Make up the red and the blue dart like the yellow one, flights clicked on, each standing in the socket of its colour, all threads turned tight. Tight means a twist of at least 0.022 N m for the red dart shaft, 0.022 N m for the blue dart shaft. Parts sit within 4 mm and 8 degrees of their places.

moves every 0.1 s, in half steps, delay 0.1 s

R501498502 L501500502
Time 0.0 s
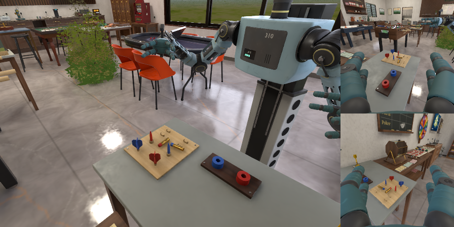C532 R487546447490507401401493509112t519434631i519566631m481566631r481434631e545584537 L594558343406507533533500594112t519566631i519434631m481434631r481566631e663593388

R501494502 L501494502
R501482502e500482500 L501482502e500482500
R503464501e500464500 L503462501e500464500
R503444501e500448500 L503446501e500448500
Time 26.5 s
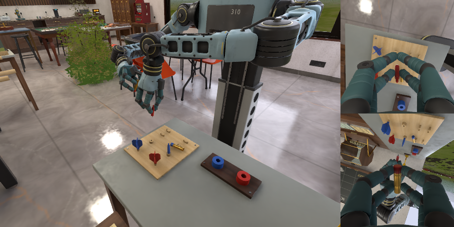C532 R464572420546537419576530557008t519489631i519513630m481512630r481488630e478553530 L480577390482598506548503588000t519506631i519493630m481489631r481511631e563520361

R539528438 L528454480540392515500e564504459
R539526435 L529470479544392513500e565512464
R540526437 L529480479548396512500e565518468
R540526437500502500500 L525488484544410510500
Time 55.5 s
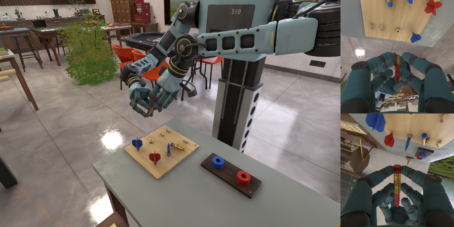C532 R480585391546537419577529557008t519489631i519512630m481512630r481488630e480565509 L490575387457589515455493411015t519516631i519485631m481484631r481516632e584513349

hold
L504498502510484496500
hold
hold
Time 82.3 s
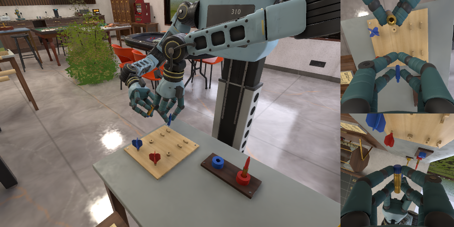C532 R480585391546536419576530557008t519489631i519513630m481513630r481489631e481566508 L497580376483598505580510559000t519507630i519494631m481490631r481513631e577505352

L483446518534394512500e518480495
L480464520535396511500e511488498
L479476523539396509500e504494500
L479482523540398508500e504496500
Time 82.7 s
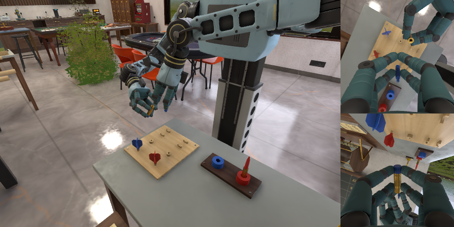C532 R480585391546536419576530557008t519489631i519513630m481513630r481489631e481566508 L494569379472596509530500595000t519507630i519494631m481490631r481513631e581500351

L477484524545400507500e502502499
L477486524545404507500e502500499
L478494521542418507500e500500500
L480502517534436505500e494504502
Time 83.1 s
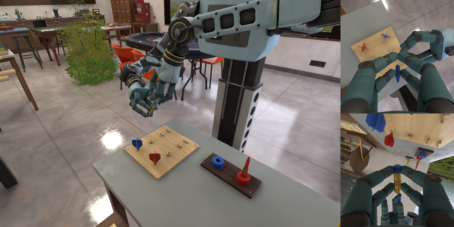C532 R480585391546536419576530557008t519489631i519513630m481513630r481489631e481566508 L489566383462591513473476593000t519507630i519494631m481490631r481513631e581500351

L486508511521460503500
L491510508511478502500
hold
hold
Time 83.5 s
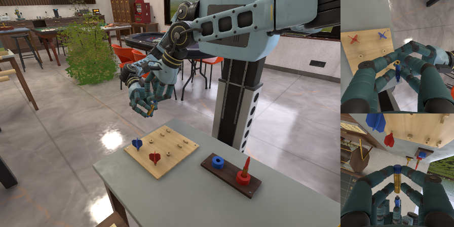C532 R480585391546536419576530557008t519489631i519513630m481513630r481489631e481566508 L486567385455588514447461576000t519507630i519494631m481490631r481513631e580500351

L503500501500500500500
hold
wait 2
L501504502
L498508501501500497500
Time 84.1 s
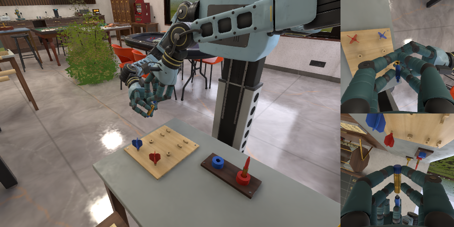C532 R480585391546536419576530557008t519489631i519513630m481513630r481489631e481566508 L486568385455588514447461575000t519507630i519494631m481490631r481513631e580500351

L497514502
L497514502
L497512502
L497508502498506501500
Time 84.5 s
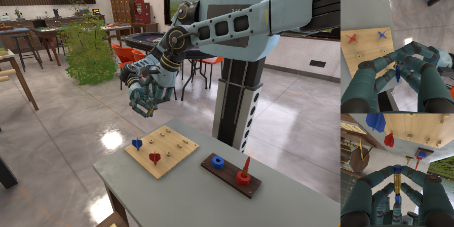C532 R480585391546536419576530557008t519489631i519513630m481513630r481489631e481566508 L485570385457589515447462575000t519507630i519494631m481490631r481513631e579502352

L497502507486530504500
L498498511470558509500
L496496517455588514500
L498496520447606517500e487500506
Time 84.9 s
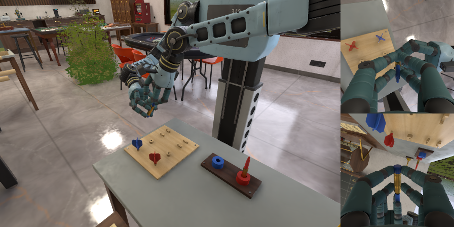C532 R480585391546536419576530557008t519489631i519513630m481513630r481489631e481566508 L484570386457589515464468588000t519507630i519494631m481490631r481513631e577502352

L501496523442618520500e492494505
L503496524440622521500
L508500523440624521500
L511502521439624520500
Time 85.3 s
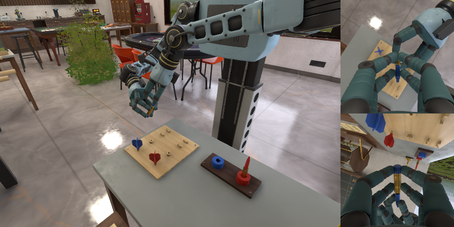C532 R480585392546536419576530557008t519489631i519512630m481513630r481489631e481566508 L484570390456589514532500595000t519507630i519494631m481490631r481512631e576502353

Rt500514494m500475486r500524488 L516504518439624520500e500500500
L519506514439624520500e506494498
L519508512440624521500e508494497
L521508508440624521500
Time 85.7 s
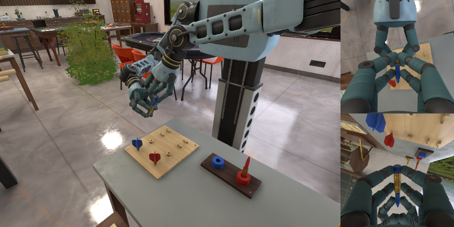C532 R480585391546536419576530557008t519489631i519512630m481513630r481489631e481566508 L486570393456589514583534544000t519507630i519494631m481490631r481512631e576502353

L521510503440622521500
L522512498439622520500e515500493
L520512494437624521500e513500494
L520510490437624521500e511500495
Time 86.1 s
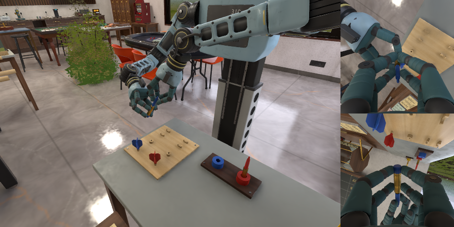C532 R480585391546536419576530557008t519489631i519512630m481512630r481488631e481566508 L489572393455588515582547466000t519507630i519494631m481490631r481512631e579502352

L516510488439624520500e513502494
L514508484439622520500e511502495
L510508482439624520500e510500496
L506506480437624521500
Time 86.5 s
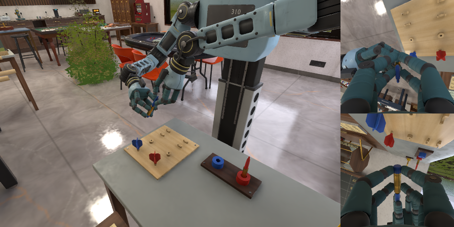C532 R480585391546536419576530557008t519489631i519512630m481512630r481488631e481566508 L491574390455588515529530409000t519507630i519494631m481490631r481512631e581501350

L501504478437624521500
L497502481437624521500
L493500481437624521500e496506500
L489498483437622521500e494504502
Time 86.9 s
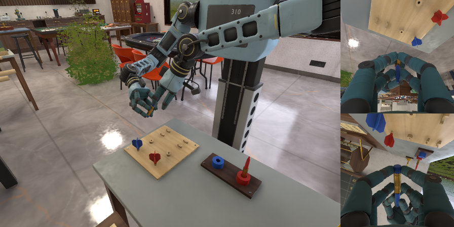C532 R480585391546536419576530557008t519489631i519512630m481512630r481488631e481566508 L491574387456588516457495410000t519507630i519494631m481490631r481512631e583502350

L486496485437622521500e492502503
L484494489439620520500e486506504
L484492494444612519500e484506505
L486492497453596516500e484506505
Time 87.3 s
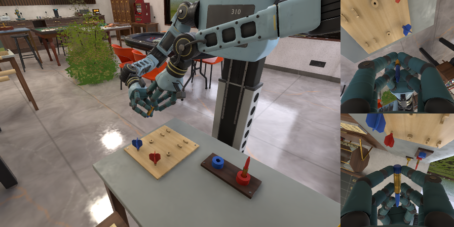C532 R480585391546536419577530557008t519489631i519512630m481512630r481488631e481566508 L489574384456589516416466457000t519507630i519494631m481490631r481512631e582503350

L492496498469564510500e490504504
L497498499483532506500
hold
hold
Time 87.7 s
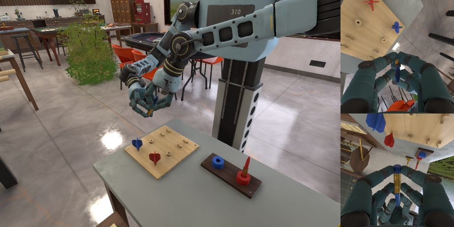C532 R480585391546536419577530557008t519489631i519512630m481512630r481488631e481566508 L487573384457589516411456505000t519507630i519494631m481490631r481512631e581503351

hold
Lm500505498
L501500502502496499500t500501500i500500499m500503499r500497499
L506502501514472496500t500505501i500495500m500498500r500501500
L511504502530442491500t500508501i500491501m500495500r500503500
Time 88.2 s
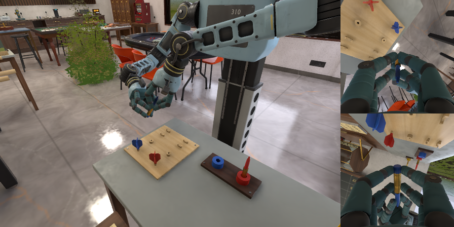C532 R480585391546536419576530557008t519489631i519512630m481512630r481488631e481566508 L487573384457589515411456504000t519508631i519493630m481490631r481513631e581503350

L516506506545412486500m500495500e510498496
L520506509555392482500t500504500i500494500m500496500r500502500e508496497
L519506514559382481500e506494498
L518504517561378480500m500499500e506496498
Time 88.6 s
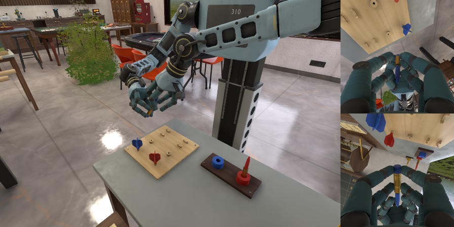C532 R480585391546536419576530557008t519489631i519512630m481512630r481488631e481566508 L489574385456588516419469450014t519515631i519485631m481485631r481515631e582503350

L515502519563378479500e500500500
L511500521563378479500e500498500
L508498523563376479500e498496501
L503496524563376479500e490500504
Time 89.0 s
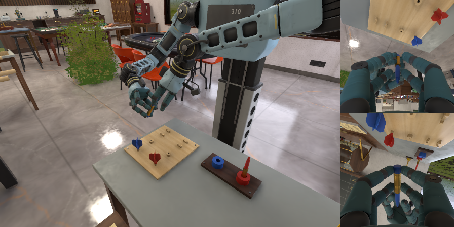C532 R480585391546536419576530557008t519489631i519512630m481512630r481488631e481566508 L491575388455588516473503404015t519516631i519484631m481484631r481516631e583502350

L499494524563376479500e490500504
R501498502 L495492522564376481500e490500504
L491492520564376481500e484504505
L489490516564376481500e483506506
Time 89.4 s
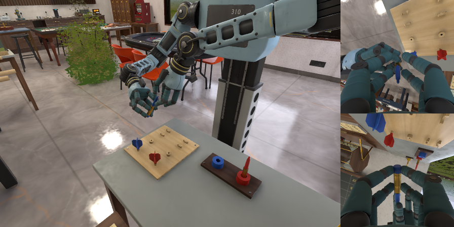C532 R480585391546536419576530557008t519489631i519512630m481512630r481488631e481566508 L491574391454588515544537418015t519516631i519484631m481484631r481516631e581501350

L486490511563378479500e483504506
L486488509563378479500e481506507
L483488503561378480500e487502506
L483488499561376480500e489504505
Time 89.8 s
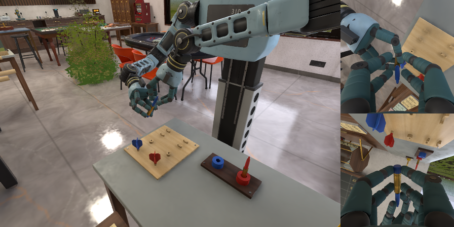C532 R480585391546536419576530557008t519489631i519512630m481512630r481488631e481566508 L489572393455588514584547474015t519516631i519484631m481484631r481516631e579502351

L482490495562376482500e489504505
L483490492562376482500
L487494487562376482500
L490496485563376479500
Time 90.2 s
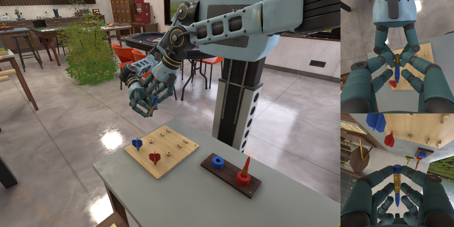C532 R480585392546536419576530557008t519489631i519512630m481512630r481488631e481566508 L485570392455588513574529561015t519516631i519484631m481484631r481516631e577502352

L493496481564376481500e496508500
L494498480561376480500e502502499
L499502479561378480500e502502499
L503504479561380480500e505506497
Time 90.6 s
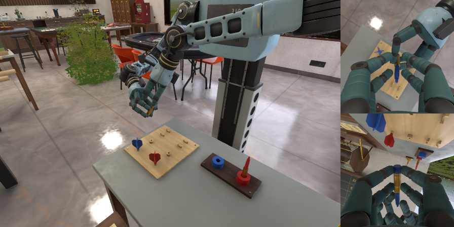C532 R480585391546536419576530557008t519489631i519512630m481512630r481488631e481566508 L483570389456589514514492599015t519516631i519484631m481484631r481516631e576504352

L507504481556388484500
L509504485547404484500
L508502490531436490500
L505500497
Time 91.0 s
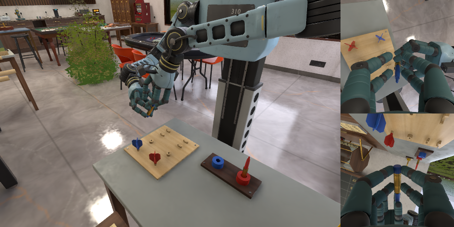C532 R480585391546536419576530557008t519489631i519512630m481512630r481488631e481566508 L484571386457589514458466584015t519516631i519484631m481484631r481516631e577505352

hold
hold
hold
Lt500495500i500504500m500506500r500495500
hold
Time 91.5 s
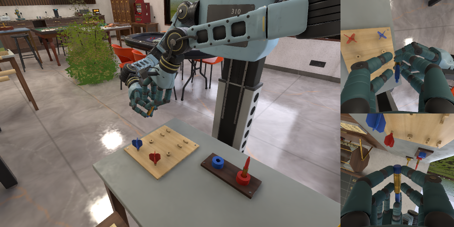C532 R480585391546536419576530557008t519489631i519512630m481512630r481488631e481566508 L484571386457589514446462575015t519515631i519484631m481484631r481516631e578505351

Lt500495500i500504500m500506500r500495500
Lt500494500i500504500
Lt500495500i500504501m500501500r500500499
Lt500495499i500504500m500501499r500500499
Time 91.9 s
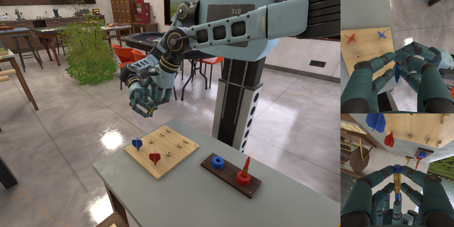C532 R480585391546536419576530557008t519489631i519512630m481512630r481488631e481566508 L484571386457589514446462575005t519509631i519489631m481488632r481512632e578505351

Lt500497500i500505500
Lt500499499i500502499m500504498r500498499
Rr500525486 L501498502497506502500t500496498i500506497m500509497r500493498
L499498506484528505500t500497498i500505497m500508497r500494498
L498496511470556509500i500504498m500507498
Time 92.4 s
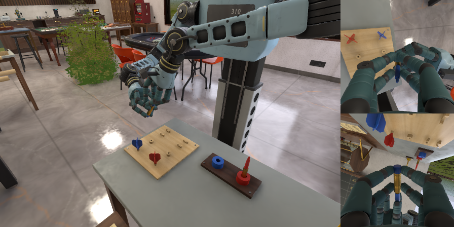C532 R480585391546536419576530557008t519489631i519512630m481512630r481488631e481566508 L484571386457589514446462575000t519506631i519492631m481489631r481513631e578505351

L498494515456586513500e492492505
L498494520447608517500e490492506
L502494522441618519500e492492505
L506496525439622520500e495496503
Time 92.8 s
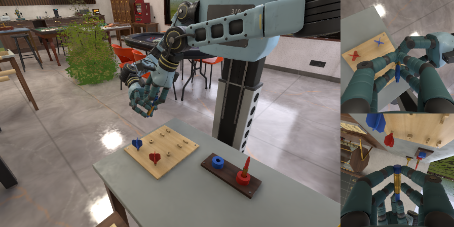C532 R480585392546536419576530557008t519489631i519512630m481512630r481489631e481566508 L483570388456589513486479597000t519505630i519492631m481490631r481512631e577504352

L509498522437624521500e498496501
L513502520437624521500e498498501
L516504518439624520500e502498499
L519506514439622520500t500498499e508496497
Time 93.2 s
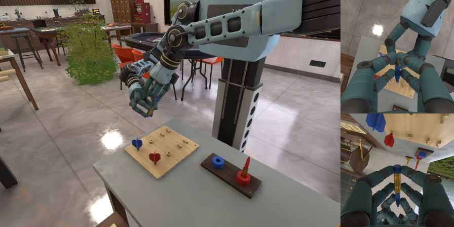C532 R480585392546536419576530557008t519489631i519512630m481513630r481489631e481566508 L484570391455589513555516582000t519505630i519492631m481489632r481512631e576503352

L522506512439622520500e510496496
L523508507437624521500e510500496
L523508502437624521500e513500494
L522510498438624518500e513498494
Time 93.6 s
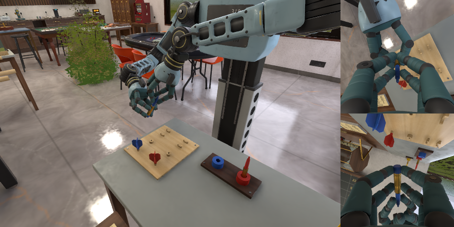C532 R480585392546536419576530557008t519489631i519512630m481513630r481489631e481566508 L487571393454588513589544516000t519505630i519492631m481489632r481512631e578502352

L522510493438622518500t500498499i500503498e511500495
L520510490436622519500e511500495
L516508488437624521500e516496495
L513508483437624521500i500503499
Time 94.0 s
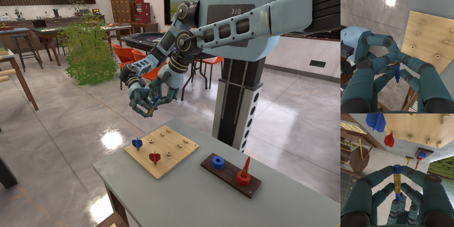C532 R480585391546536419576530557008t519489631i519512630m481513630r481489631e481566508 L490573392454588515566545440000t519505630i519492630m481489632r481512631e580502351

L509506480437624521500
L505504478436622519500
L501502478436622519500e502502499
L496500479436622519500e500498500
